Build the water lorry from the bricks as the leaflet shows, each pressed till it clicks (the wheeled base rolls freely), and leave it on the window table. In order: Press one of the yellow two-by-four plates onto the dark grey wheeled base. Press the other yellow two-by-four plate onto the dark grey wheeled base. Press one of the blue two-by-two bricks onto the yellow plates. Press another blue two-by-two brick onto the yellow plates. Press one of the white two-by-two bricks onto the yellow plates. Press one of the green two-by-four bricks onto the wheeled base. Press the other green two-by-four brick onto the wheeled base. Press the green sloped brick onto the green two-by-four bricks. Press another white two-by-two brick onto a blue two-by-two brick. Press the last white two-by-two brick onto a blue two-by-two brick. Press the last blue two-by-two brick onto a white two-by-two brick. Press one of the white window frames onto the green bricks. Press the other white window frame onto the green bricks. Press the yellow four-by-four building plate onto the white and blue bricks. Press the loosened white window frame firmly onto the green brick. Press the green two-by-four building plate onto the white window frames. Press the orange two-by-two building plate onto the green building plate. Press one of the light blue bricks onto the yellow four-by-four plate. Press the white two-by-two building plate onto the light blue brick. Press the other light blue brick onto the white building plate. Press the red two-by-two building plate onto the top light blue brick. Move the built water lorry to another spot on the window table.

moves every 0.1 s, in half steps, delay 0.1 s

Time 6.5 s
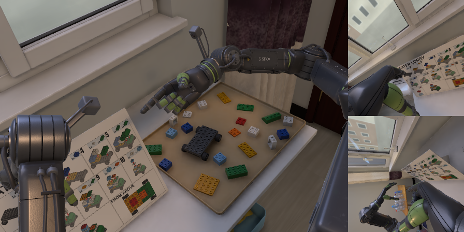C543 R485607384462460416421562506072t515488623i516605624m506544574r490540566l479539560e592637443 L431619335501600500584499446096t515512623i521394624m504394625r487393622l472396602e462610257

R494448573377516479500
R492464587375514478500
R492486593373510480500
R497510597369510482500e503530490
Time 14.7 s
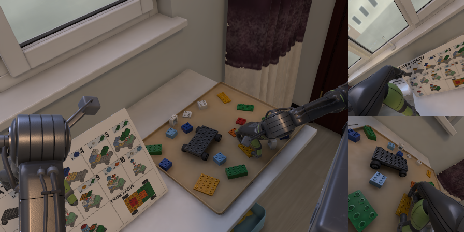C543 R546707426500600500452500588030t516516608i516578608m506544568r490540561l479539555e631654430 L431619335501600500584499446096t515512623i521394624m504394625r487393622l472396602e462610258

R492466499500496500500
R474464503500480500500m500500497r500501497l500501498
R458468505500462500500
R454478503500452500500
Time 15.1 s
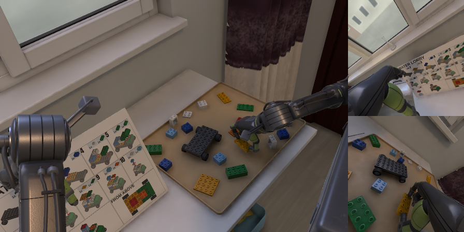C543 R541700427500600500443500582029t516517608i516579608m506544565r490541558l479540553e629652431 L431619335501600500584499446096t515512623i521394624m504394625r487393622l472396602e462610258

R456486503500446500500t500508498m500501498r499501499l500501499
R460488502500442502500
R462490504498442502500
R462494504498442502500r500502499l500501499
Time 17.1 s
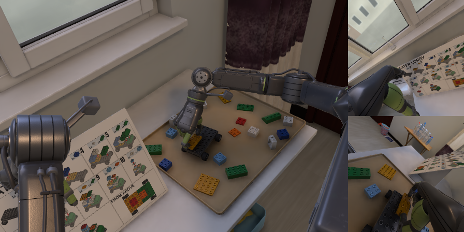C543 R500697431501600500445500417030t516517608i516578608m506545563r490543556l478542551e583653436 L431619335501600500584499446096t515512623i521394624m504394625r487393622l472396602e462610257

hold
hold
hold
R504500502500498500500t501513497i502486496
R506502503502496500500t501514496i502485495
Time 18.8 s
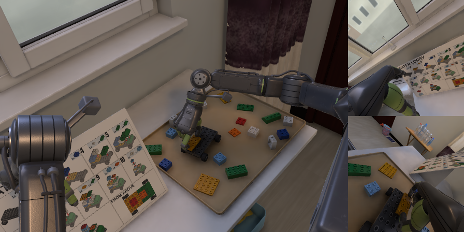C543 R499699431499600501446500416030t517518607i516579607m506545563r490543556l478542551e581654435 L431618334501600500584500446096t515512623i521394624m504394625r487393622l472396602e462610257

R506546501505500493500
R509544505507500491500
R509544507500500496500
R509540507492500501500
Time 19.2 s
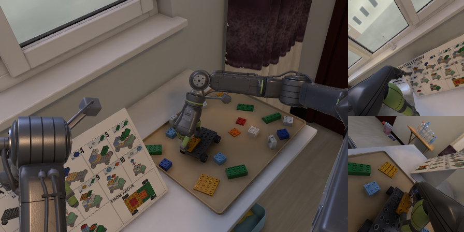C543 R499699431500600503447503415029t517518606i516580605m506545563r490543556l478542551e580654434 L431618334501600501584500446096t515512623i521394624m504394625r487393622l472396602e462610258

R509526507
R508510503
R506508501500500496500
hold
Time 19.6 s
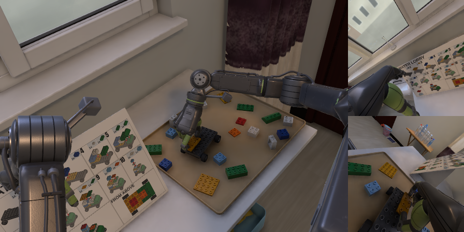C543 R499699431499600500447500415028t517519606i516580607m506545563r490543556l478542551e581654435 L431619334501600500584500446096t515512623i521394624m504394625r487393622l472396602e462610258

R504508500
hold
hold
R504502500
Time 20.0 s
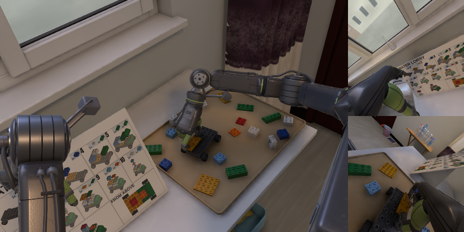C543 R499699431500600500447500415028t517519607i516580607m506545563r490543556l478542551e581654435 L431619335501600500584499446096t515512623i521394624m504394625r487393622l472396602e462610258

R504496500
R504494500
R502490498
hold
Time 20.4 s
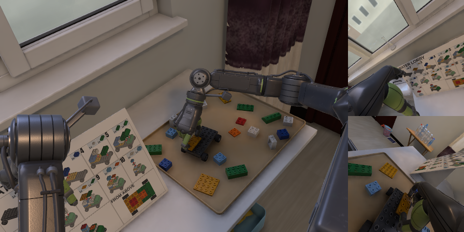C543 R500699432500600500447500415028t517519607i516579608m506545563r490543556l478542551e581654435 L431619335501600500584499446096t515512623i521394624m504394625r487393622l472396602e462610257

hold
hold
hold
R502500498500496502500
R502500498502494502500
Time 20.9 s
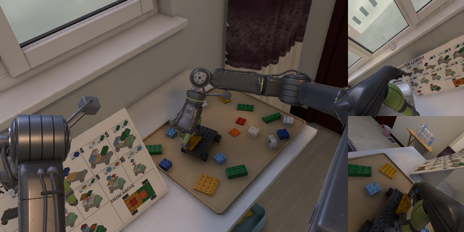C543 R500698431500600500447500415028t517519607i516579608m506545563r490543556l478542551e581653435 L431619335501600500584499446096t515512623i521394624m504394625r487393622l472396602e462610257

R502502498
R498504498
R498506498
hold
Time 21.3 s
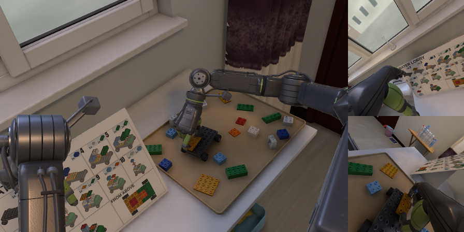C543 R499699431500600501449501414029t517519607i516579608m506545563r490543556l478542551e580654435 L431619335501600500584499446096t515512623i521394624m504394625r487393622l472396602e462610257

R502502500500498500500
R504502500
R502502500500500500500
R502504502500504500500
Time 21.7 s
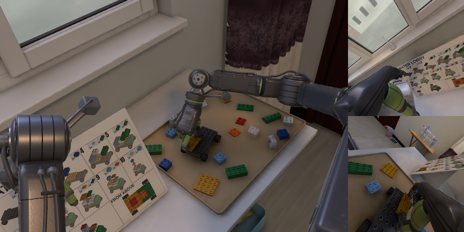C543 R499699431500600501450500413029t517518607i516579608m506545563r490543556l478542551e580654435 L431619335501600500584499446096t515512623i521394624m504394625r487393622l472396602e462610257

R502514502e500498500
R502524502502500500500
R502534502504498498500
R504544502
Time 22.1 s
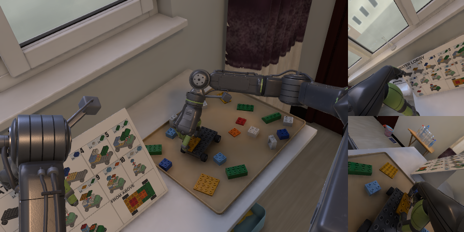C543 R499699431499600501449500414029t517519607i516579607m506545563r490543556l478542551e580653435 L431618334501600500584500446096t515512623i521394624m504394625r487393622l472396602e462610257

R504538504505500493500
R507538505507502493500
R507538505500500498500
R507534507492500501500
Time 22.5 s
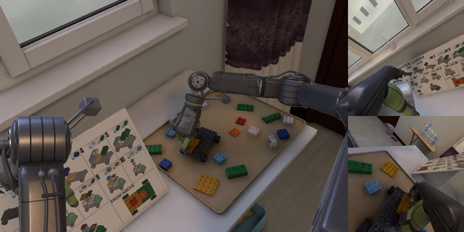C543 R498700430499600504450503414029t517519606i516580605m506545563r490543556l478542551e579653434 L431618334501600501584500446096t515512623i521394624m504394625r487393622l472396602e462610257

R507520507
R507506505
R504502504
hold
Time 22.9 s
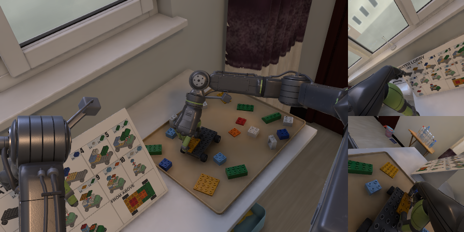C543 R499700431499600500450500413028t517519606i516580607m506545563r490543556l478542551e580654434 L431619334501600500584500446096t515512623i521394624m504394625r487393622l472396602e462610257

hold
hold
hold
R504502500
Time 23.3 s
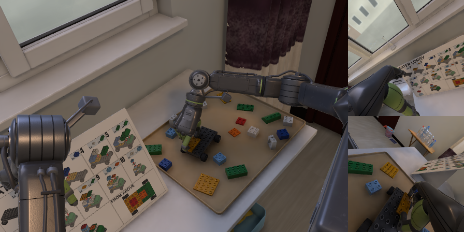C543 R499700431499600500450500414028t517519607i516580607m506545563r490543556l478542551e580654435 L431619335501600500584499446096t515512623i521394624m504394625r487393622l472396602e462610257

R504500500t500509499i502487498m500499502r500499502l500499501
R502498500t499500503i500495503m500499506r500499504l501498505
Rt498494504i499502505m500497509r500496507l501497506
R502494500i499504505m500499508r500498508l501498507
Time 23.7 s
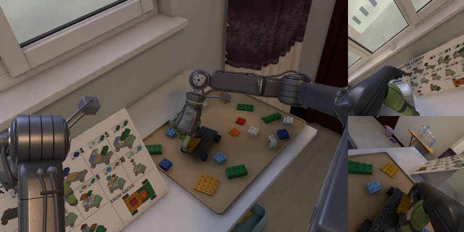C543 R499700431499600500449500414029t517517608i516578608m506544565r490542558l478541552e580653435 L431619335501600500584499446096t515512623i521394624m504394625r487393622l472396602e462610257

R504490502t498494503i499506504m500500506
R507484509500502500500t499495502i500506502l500500502
R512478517500506500500t500498501i500504501l500500501
R520478534500520500500i500501500r500500501
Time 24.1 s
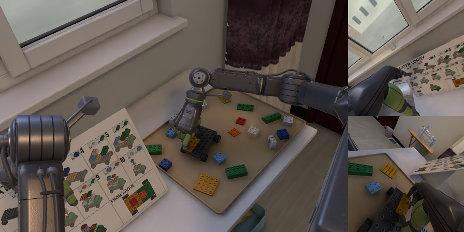C543 R499698432499600500449500414036t515512612i515583614m506543574r490540565l479539559e581653435 L431619335501600500584499446096t515512623i521394624m504394625r487393622l472396602e462610257

R530484551502534500500t500501500i500498500
R535494559500542500500i500498499
R532498557500548500500
R530500553500552500500
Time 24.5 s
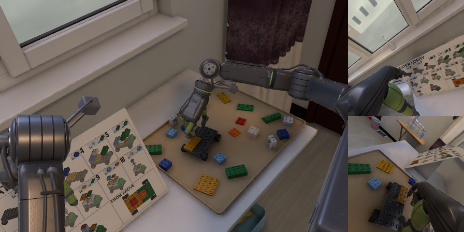C543 R505695442499600501431500428036t515512612i515582613m506543574r490540566l478539559e590651438 L431619335501600500584499446096t515512623i521394624m504394625r487393622l472396602e462610257

R528500549500552500500
R527500547500552500500e551486506
R527500545500554500500 L502498498
R527502545500554500500
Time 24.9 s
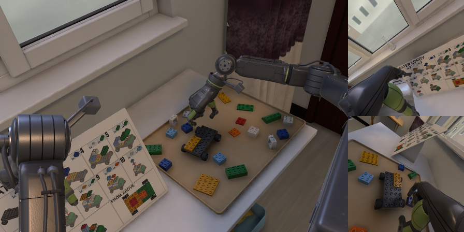C543 R511695454500600500408500460036t515512612i515582613m506543574r490540566l478539559e602649439 L431619335501600500584499446096t515512623i521394624m504394625r487393622l472396602e462610257

R525502544500554500500
R525502544502554500500
R525502544502554500500
R525502544500554500500
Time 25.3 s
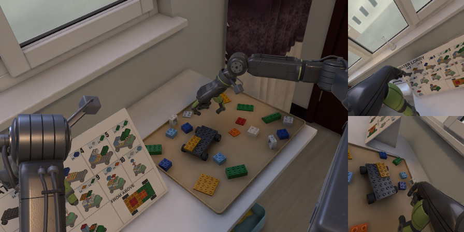C543 R517696464500600501400500501036t515512612i515582613m506543574r490540566l478539559e611646439 L431618335501600500584499446096t515512623i521394624m504394625r487393622l472396602e462610257

R525502542500554500500
R525500544500556500500
R525500546500556500500
R525502547500554500500
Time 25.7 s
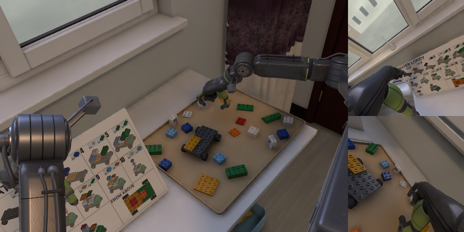C543 R522697474500600500409500542036t515512612i515582613m506543574r490540566l478539559e616644439 L431618335501600500584499446096t515512623i521394624m504394625r487393622l472396602e462610257

R525502547500552500500
R528504549500552500500
R530506551500550500500
R532506553502546500500
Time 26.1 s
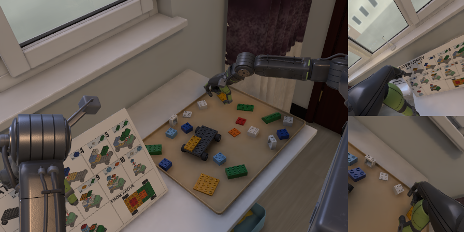C543 R528698485500600500433500574036t515512612i515582613m506543574r490540566l478539559e616645439 L431619335501600500584499446096t515512623i521394624m504394625r487393622l472396602e462610257

R530506553502542500500
R523510540500528500500
R515510525500514500500
R507504511502506500500
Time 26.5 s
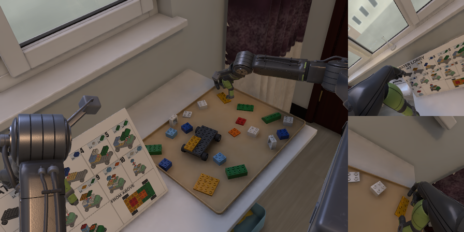C543 R534700496499600500458500591036t515512612i515582613m506543574r490540566l478539559e613647439 L431619335501600500584499446096t515512623i521394624m504394625r487393622l472396602e462610257

hold
hold
hold
hold
hold
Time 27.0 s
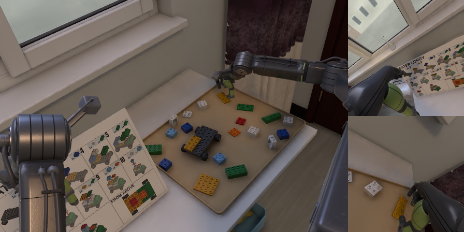C543 R535701498500600500460499592036t515512612i515582613m506543574r490540566l478539559e612648439 L431619335501600500584499446096t515512623i521394624m504394625r487393622l472396602e462610257

R500498496
hold
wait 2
R502510500t500502500i500498500
R502524500t501507500i501493499m500500498r500500498l500500499
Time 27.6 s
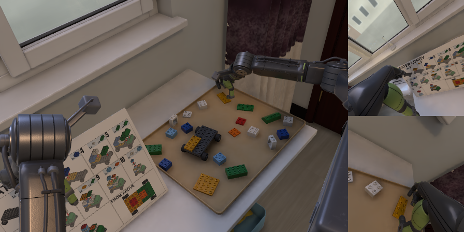C543 R534701498500600500460499592036t515512612i515582613m506543574r490540566l478539559e612648439 L431619335501600500584499446096t515512623i521394624m504394625r487393622l472396602e462610257

R502530498500502498500t500502500i500497500m500501500r499500500l501500500
R502524498t501506499i501493499m500500498r500500498l501500499
R502512498500500500500t500510497i501490497m500500497r500500497l501500497e498500500
Rt501510498i501491497
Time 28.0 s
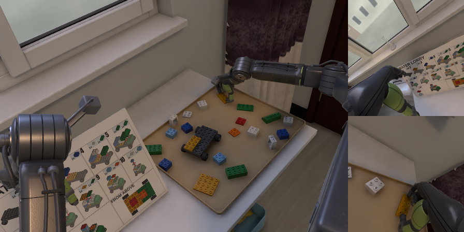C543 R535706498500600500461500592030t515515611i516577612m506544573r490540565l479539559e611650438 L431618335501600500584499446096t515512623i521394624m504394625r487393622l472396602e462610257

Rm500500497r500500497
Rt501508499i501493498m500500497r500500497l501501498
Rt501507499i501494498m500500497l501501498
R502500498t501506499i501495498m500500497r500500497l500501498
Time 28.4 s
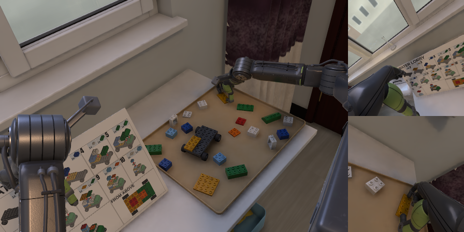C543 R535707498500600500461500592029t515516611i516577611m507544568r490540561l479540555e611649438 L431619335501600500584499446096t515512623i521394624m504394625r487393622l472396602e462610257

R502494498m500500497r500501497l500500498
R502494500t501505499i501496499m500500497l500500498
Rt501504499m500500497r500501498l500501498
R504500500i500497499m500501498
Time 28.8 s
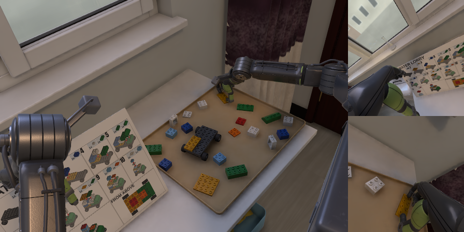C543 R535706498500600500461500592029t515516611i516577611m507544565r490541558l479540553e611649438 L431619335501600500584499446096t515512623i521394624m504394625r487393622l472396602e462610257

R502506498t500503499r500501499
Ri500498499m500501499l500501499
Rt500503500r499501499
Rt500502500i500499500r499501499
Rt500501500m500500501
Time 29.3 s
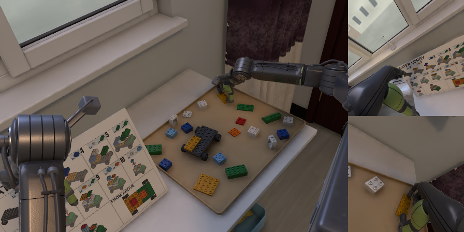C543 R535707498500600500461500592030t515516610i516577610m507545563r490542556l478542551e611649438 L431618335501600500584500446096t515512623i521394624m504394625r487393622l472396602e462610257

Rt500502500m500500502r500500501l501499501
Rt501505499i501495499
Rt501507499i501493499l500500501
Rt501508499i501493498m500500499r500501499l500501500
R502502498l500501499
R502496498
R502488496m500500499
R497478490500498500500
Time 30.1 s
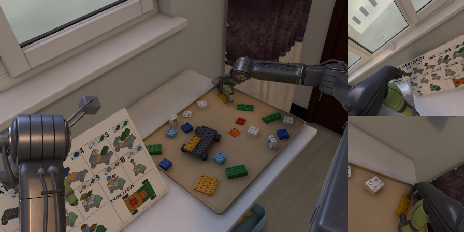C543 R535707498500600500461500592030t515516610i516577610m507545563r490543556l478542551e611649438 L431619335501600500584499446096t515512623i521394624m504394625r487393622l472396602e462610257

R494470479500494500500
R487470457500480500500
R479476440500464500500
R477482434500456500500
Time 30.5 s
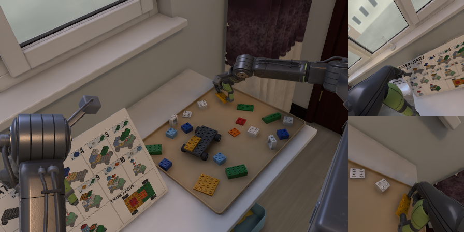C543 R533701492500600500451500587030t515516610i516577610m507545563r490543556l478542551e614647439 L431618335501600500584499446096t515512623i521394624m504394625r487393622l472396602e462610257

R475484434498450500500
R477486438498448502500
R479490440500448502500
R479490442500446500500
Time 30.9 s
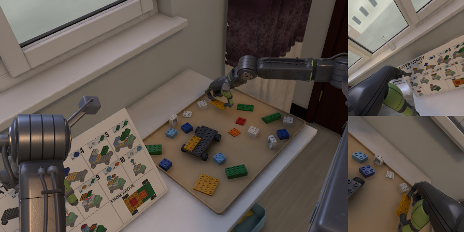C543 R527698478500600500422500562030t515516610i516577610m507545563r490543556l478542551e618644439 L431619335501600500584499446096t515512623i521394624m504394625r487393622l472396602e462610257

R480490444498444500500
R480490446498444500500
R480492446500446500500
R480492446500444502500
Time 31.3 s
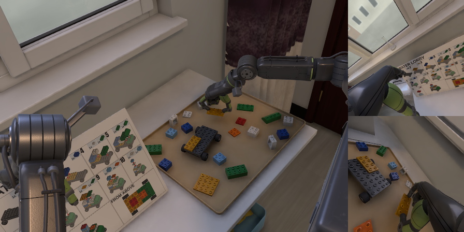C543 R523697465501600500403501525030t515516610i516577610m507545563r490543556l478542551e618643439 L431619335501600500584499446096t515512623i521394624m504394625r487393622l472396602e462610257

R482490446498444502500
R482490448498444500500
R480490446500444500500
R482492444500444500500
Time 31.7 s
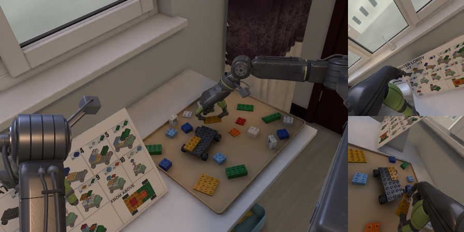C543 R518696454500600500402500482030t515516610i516577610m507545563r490543556l478542551e614645439 L431619335501600500584499446096t515512623i521394624m504394625r487393622l472396602e462610257

R480492444500444500500
R479492442500446500500e454510501
R479492438500448500500e450508502
R477494436500450500500t500508498
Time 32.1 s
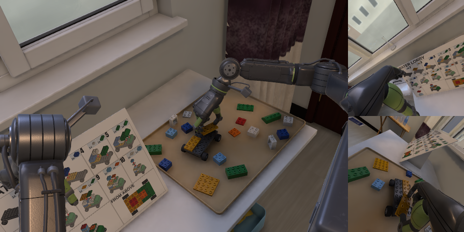C543 R513694441500600500417500444030t515516610i516577610m507545563r490543556l478542551e605648439 L431619335501600500584499446096t515512623i521394624m504394625r487393622l472396602e462610257

R477496434500452500500
R477500440500460500500
R482506446500470500500
R490512465500484500500
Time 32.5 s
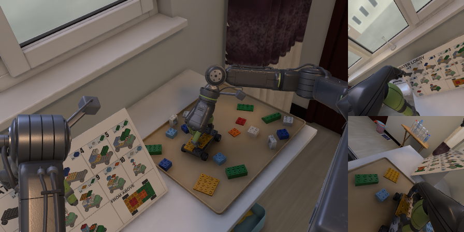C543 R508695428500600500441501419030t515516610i516577610m507545563r490543556l478542551e594651438 L431619335501600500584499446096t515512623i521394624m504394625r487393622l472396602e462610257

R496514484
R501510494
hold
hold
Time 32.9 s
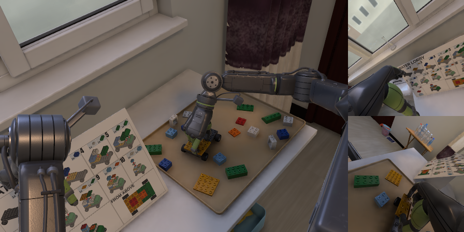C543 R507697424501600500444501417030t515516610i516577610m507545563r490543556l478542551e591653437 L431619335501600500584499446096t515512623i521394624m504394625r487393622l472396602e462610257

hold
R500498500
hold
R500498502500500502500t501512497i502488497
R501498506500498502500t501514496i502487496
R501498508502498502500
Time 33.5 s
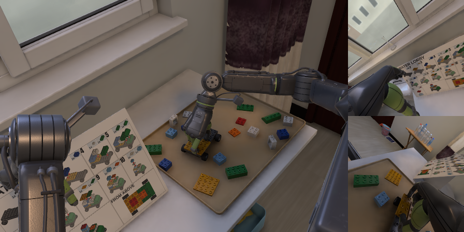C543 R507697425500600500444500417029t515516610i516577610m507545563r490543556l478542551e591653437 L431619335501600500584499446096t515512623i521394624m504394625r487393622l472396602e462610257

R499496508502498502500
R499498508502498502500
hold
R500500498
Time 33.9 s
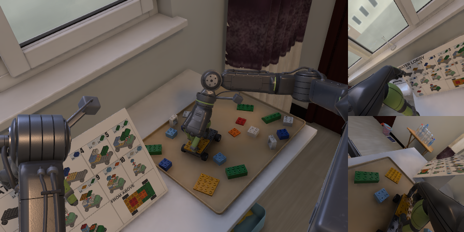C543 R506697427499600502446501416029t515516610i516577610m507545563r490543556l478542551e590653437 L431619335501600500584499446096t515512623i521394624m504394625r487393622l472396602e462610257

R500502498
R500502498
R500502498
R500502498
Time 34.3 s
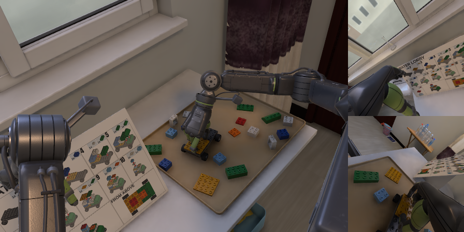C543 R506698426499600502446501416029t515516610i516577610m507545563r490543556l478542551e590653437 L431619335501600500584499446096t515512623i521394624m504394625r487393622l472396602e462610257

R502502500500498500500
hold
R502502502500502500500
R502508500500504500500
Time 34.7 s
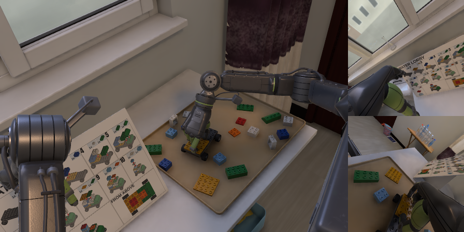C543 R506698426498600502446500416029t515516610i516577610m507545563r490543556l478542551e590653437 L431619335501600500584500446096t515512623i521394624m504394625r487393622l472396602e462610257

R502518500502502500500
R502528500504498498500
R504538502
R504542504506500495500
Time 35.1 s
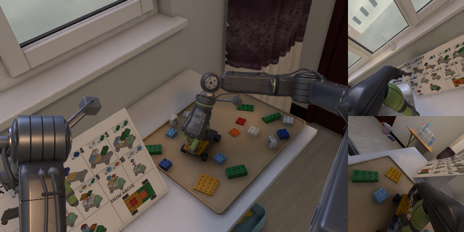C543 R505699426498600503446501416030t515516608i516577608m507545563r490543556l478542551e590654437 L431618334501600501584500446096t515512623i521394624m504394625r487393622l472396602e462610258

R504542504507500493500
R506540503501500494500
R507540505492500499500
R507530507490500501500
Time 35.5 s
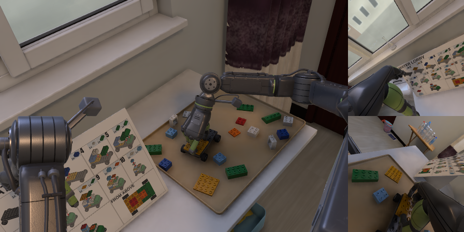C543 R505699426498600504446502416030t515515607i516577607m507545563r490543556l478542551e589654436 L431618334501600501584500446096t515512623i521394624m504394625r487393622l472396602e462610258

R507514505498500498500
R506506503
R504504502
Rt502515497i502487495
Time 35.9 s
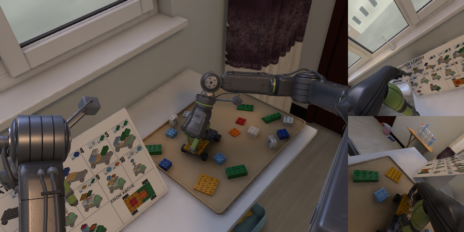C543 R506699426498600502446500416029t515516608i516577609m507545563r490543556l478542551e590654437 L431619335501600500584499446096t515512623i521394624m504394625r487393622l472396602e462610258

hold
hold
R502498500
R502492500
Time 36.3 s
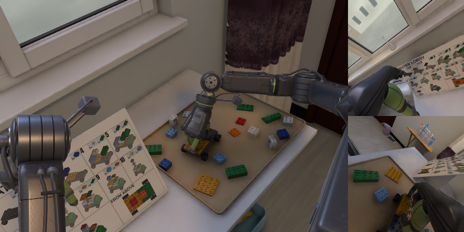C543 R506699427498600502446501416029t515517608i516577608m507545563r490543556l478542551e590654437 L431619335501600500584499446096t515512623i521394624m504394625r487393622l472396602e462610258

R502490500
R502490500
hold
hold
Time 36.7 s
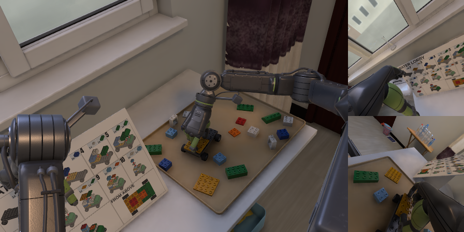C543 R506697427498600502446501416029t515517608i516577608m507545563r490543556l478542551e590653437 L431619335501600500584499446096t515512623i521394624m504394625r487393622l472396602e462610257

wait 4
R502498500
hold
hold
R504500500
R506502501502500502500
R504502500
R500502498
